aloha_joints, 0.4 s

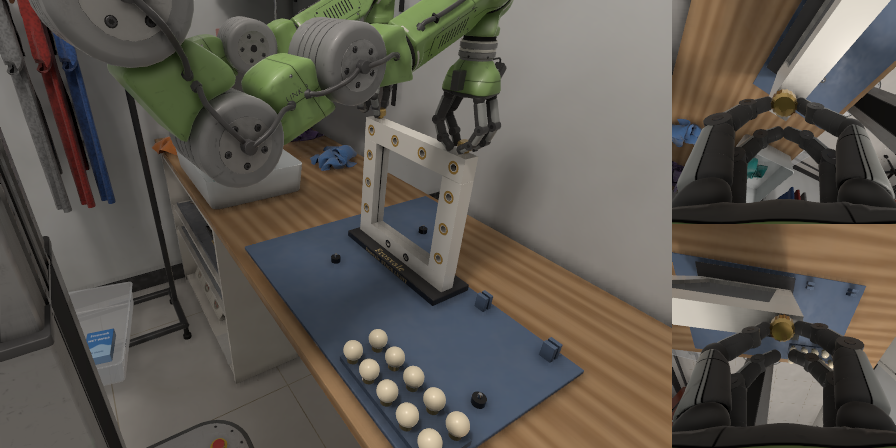R joints -7 33 68 12 120 147 -153, 627 -133 1140, 0 0 -100, 17 -98 0, 22, tips 18 -20 146, 18 18 145, -18 12 143, -18 -12 144. L joints -4 33 60 23 113 156 152, 631 156 1138, 0 0 -100, -82 -57 0, 21, tips 18 18 146, 18 -19 146, -18 -7 141, -18 6 141. Torso joints 798. Base. Camera 40 -646 1391, 46 74 -50, 86 -52 2
[-0.077, 0.580, 1.048, 0.399, 1.968, 2.726, 2.649, 0.17, 0.018, 0.018, 0.146, 0.018, -0.019, 0.146, -0.018, -0.007, 0.141, -0.018, 0.006, 0.141, -0.119, 0.573, 1.181, 0.212, 2.100, 2.572, -2.668, 0.18, 0.018, -0.020, 0.146, 0.018, 0.018, 0.145, -0.018, 0.012, 0.143, -0.018, -0.012, 0.144, 0.798, 0.000, 0.000, 0.000]

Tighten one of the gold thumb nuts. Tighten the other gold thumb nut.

[-0.073, 0.608, 1.053, 0.341, 2.027, 2.659, 2.396, 0.03, 0.018, -0.021, 0.119, 0.018, 0.034, 0.105, -0.018, 0.033, 0.110, -0.018, -0.032, 0.110, -0.130, 0.565, 1.142, 0.290, 2.047, 2.633, -2.392, 0.04, 0.018, 0.020, 0.120, 0.018, -0.034, 0.106, -0.018, -0.032, 0.111, -0.018, 0.032, 0.110, 0.799, 0.000, 0.000, 0.000]
